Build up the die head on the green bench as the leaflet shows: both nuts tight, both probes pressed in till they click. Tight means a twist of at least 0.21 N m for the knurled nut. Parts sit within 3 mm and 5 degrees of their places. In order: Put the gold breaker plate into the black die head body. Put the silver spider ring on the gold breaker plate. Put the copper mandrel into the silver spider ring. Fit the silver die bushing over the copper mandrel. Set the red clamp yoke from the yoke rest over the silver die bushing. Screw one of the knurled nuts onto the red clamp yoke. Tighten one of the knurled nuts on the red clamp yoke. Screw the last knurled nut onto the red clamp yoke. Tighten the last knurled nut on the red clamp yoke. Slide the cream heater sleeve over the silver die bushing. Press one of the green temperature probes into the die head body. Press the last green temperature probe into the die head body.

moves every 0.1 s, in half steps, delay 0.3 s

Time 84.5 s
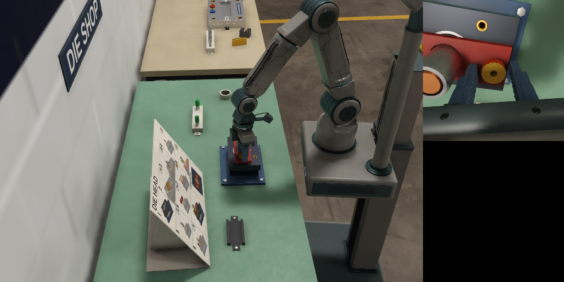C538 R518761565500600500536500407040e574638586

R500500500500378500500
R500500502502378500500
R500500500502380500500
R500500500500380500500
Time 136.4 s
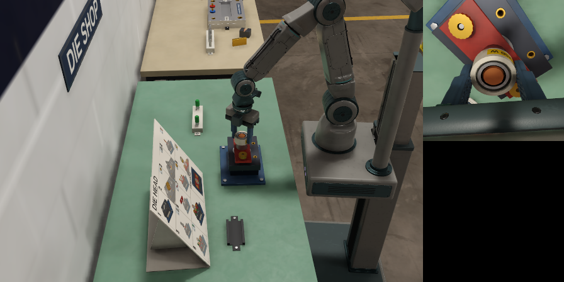C538 R518755580500600500583500444052e580636594

hold
R500500500
hold
R500502500500500500510
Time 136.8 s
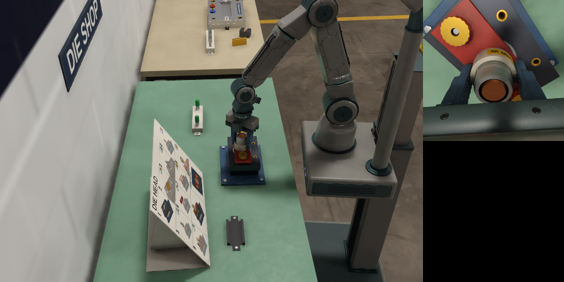C538 R518761580500600500583499444052e576637594

hold
hold
hold
R500496500
R500488500
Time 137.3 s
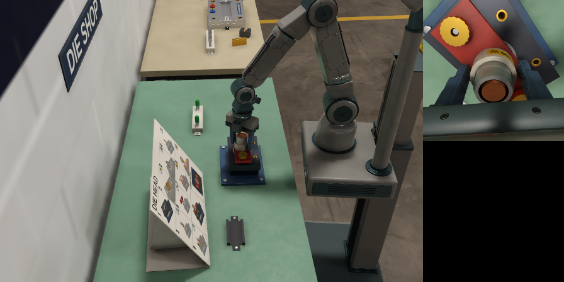C538 R518761580500600500583500444061e575637594

R500474500
R498452504500502500500
R496432508500506500500
R483422525500510500500
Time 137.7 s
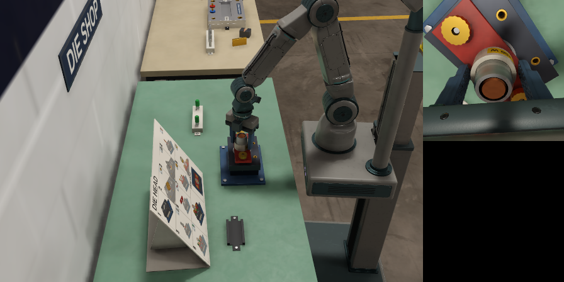C538 R518760580500600500583500444061e576637594

R468422544502512500500
R450444567500514500500
R442468579500516500500
R437492587500516500500
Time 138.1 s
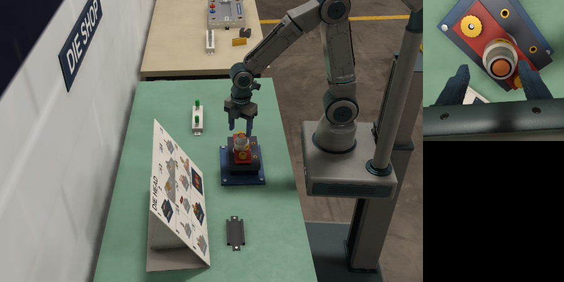C538 R515746584500600500580500440061e585635594

R437506587500516500481
R437518587500518500500
R437526587502520500500
R437532585502520500500
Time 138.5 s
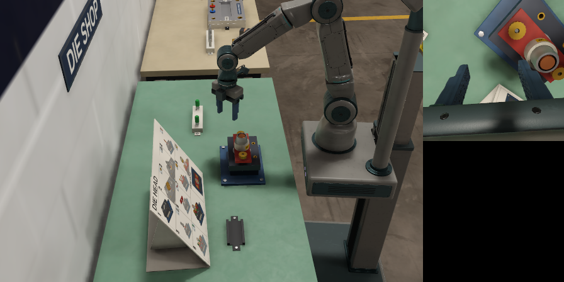C538 R503740600500600500573500432060e581636597

R440538581500518500500
R442544581500516502500
R444550577500516502500
R448554573502516502500
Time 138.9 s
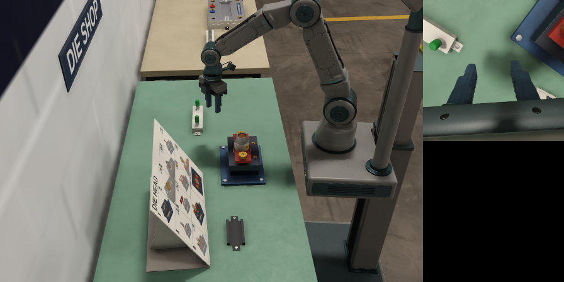C538 R491745618501600500563500422042e567641603

R450558565502514500500
R463556550500510500500
R476548533500506502500
R489532517
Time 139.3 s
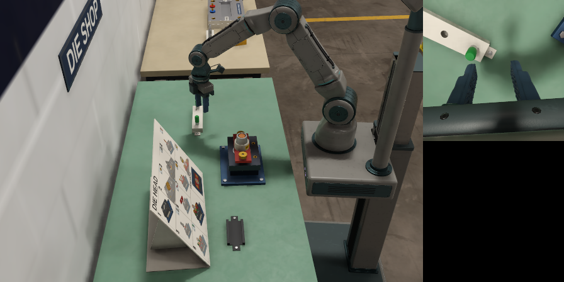C538 R478758635500600500553500415042e550653613

R494516506
R498506502
R500502500
hold
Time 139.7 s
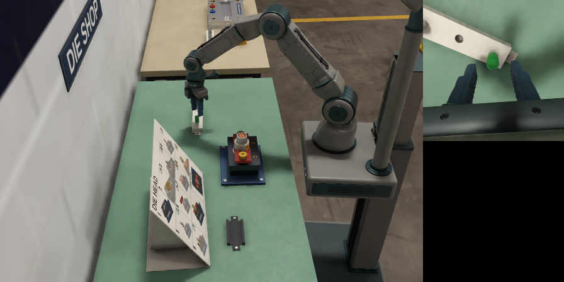C538 R475765640500600500550500414042e545657616

hold
R498510498
R498522498
R498538498
R498544500
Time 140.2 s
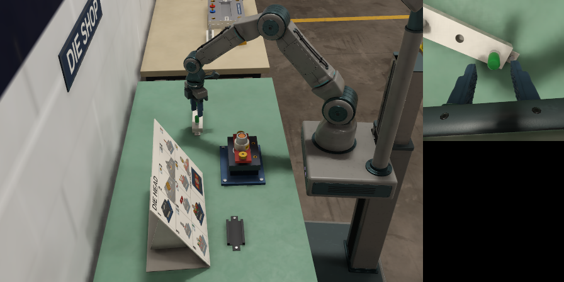C538 R475765640500600500550500414042e544658616

R500536500
R500524500
hold
hold
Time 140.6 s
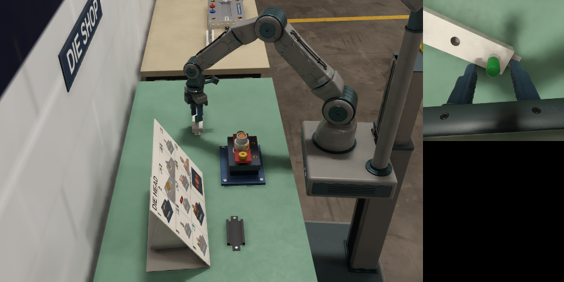C538 R474772639500600500550500414042e542661617

R500500500
R500500500500500500460
R500500500500500500460
R500500500500500500472
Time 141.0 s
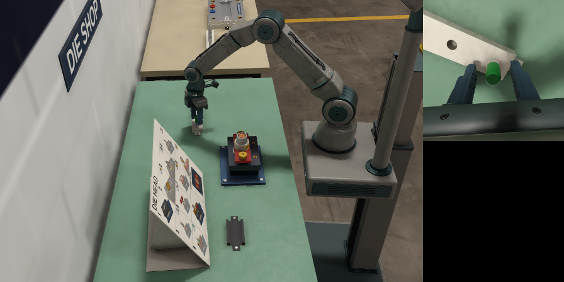C538 R474775639500600500550500414042e540662617

hold
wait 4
R500488500
R502476500
R504462500
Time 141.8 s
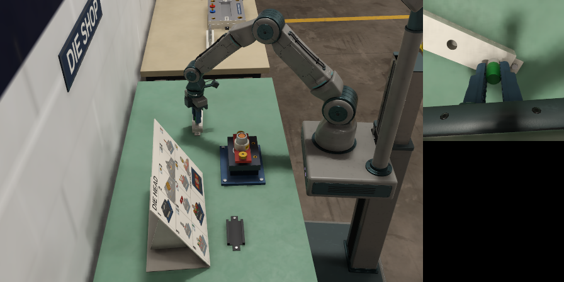C538 R474775639500600500550500414016e540662617

R508456498500502498500
R530454492500504498500
R553454485500506500500
R577454476500510500500
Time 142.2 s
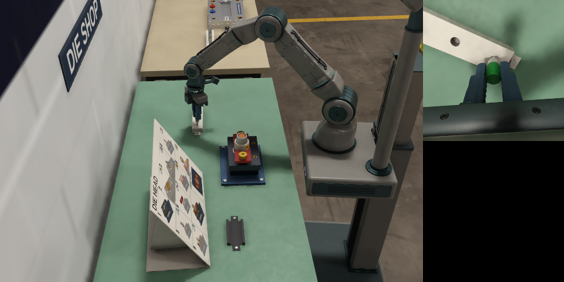C538 R475770639500600500550500414016e542660617

R588454469500514500500
R592456461500516500500
R593458455500516498500
R589462447498516498500
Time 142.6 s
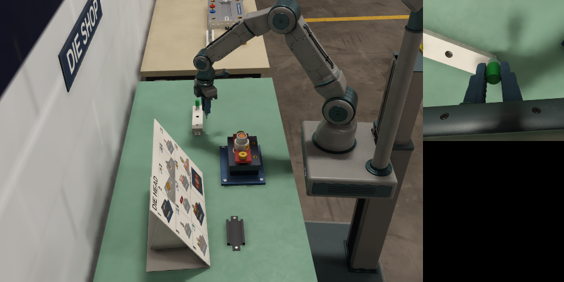C538 R489759635499600500544501410016e556648611

R583464438498518498500
R578466430498518498500
R574466424500518500500
R565470415500518500500
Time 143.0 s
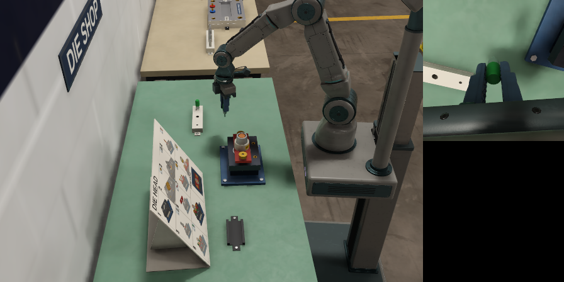C538 R505752626500600500535500406016e570640605

R559476409498520498500
R547482402498518498500
R539486400498518500500
R532494396500516500500
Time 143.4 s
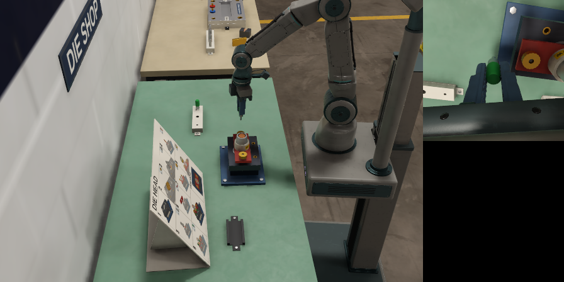C538 R520745609499600501522501402016e588634598

R524504393500516500500
R516520397498514500500
R509534406498512500500
R504544432498508500500
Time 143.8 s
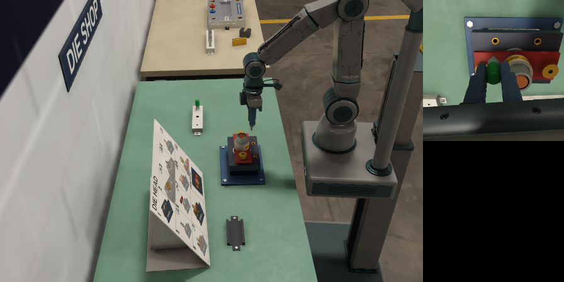C538 R528743588500600501509501400016e598633594

R500546460498506500500
R501534484
R500520496
hold
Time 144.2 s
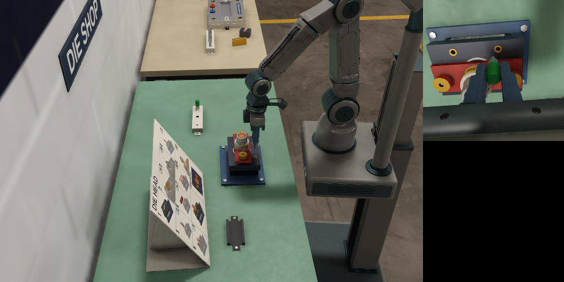C538 R529751571500600501502501400016e593633592

hold
hold
R500510502
R500518502
